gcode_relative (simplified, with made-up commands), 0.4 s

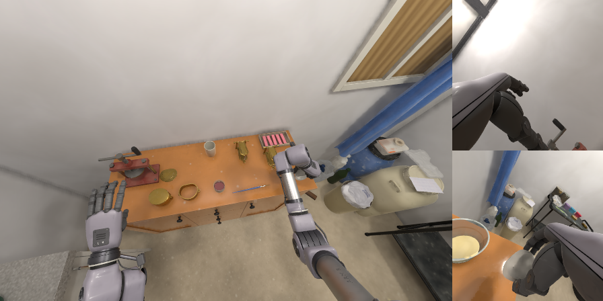R 470 -450 144, 0 0 -100, -20 -98 0, 57, tips 15 7 124, 23 78 125, 5 79 125, -12 42 56, -28 39 51. L 405 291 365, 86 16 -49, -51 20 -84, 96, tips 15 12 123, 26 -105 124, 5 -106 125, -16 -106 122, -40 -102 103. Base. Head -10 58. Camera 228 -12 852, 52 -9 -85, -17 -99 0

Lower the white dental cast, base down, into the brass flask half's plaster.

T1 G91 G1 X6.6 Y-3.3 Z16.3 A-0.1 B-0.3 C16.4 S42.4
